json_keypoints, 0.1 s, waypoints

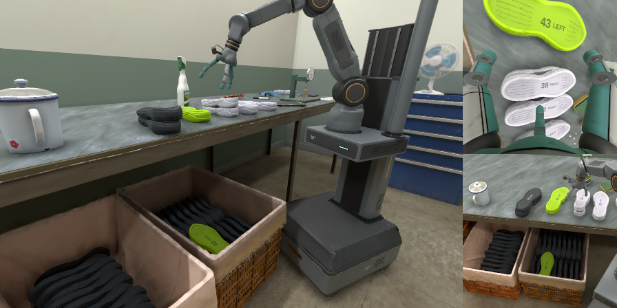R 578 -276 934, 33 -17 -93, -14 -98 13, 142, tips 0 -82 147, 71 41 147, -71 41 146. Camera 991 733 979, -41 -85 -33, -90 43 3
{"arm": {"points": [538.8, -254.9, 1046.0, 589.2, -196.1, 923.6, 566.6, -355.2, 945.2], "thumb": [0.0, -81.6, 146.7], "index": [70.8, 40.8, 146.5], "middle": [-70.7, 40.8, 146.4]}}

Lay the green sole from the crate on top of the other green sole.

{"arm": {"points": [517.3, -163.8, 1047.6, 590.3, -108.2, 935.5, 573.9, -267.1, 963.3], "thumb": [0.0, -82.2, 146.4], "index": [71.1, 40.9, 146.2], "middle": [-70.7, 41.6, 146.6]}}
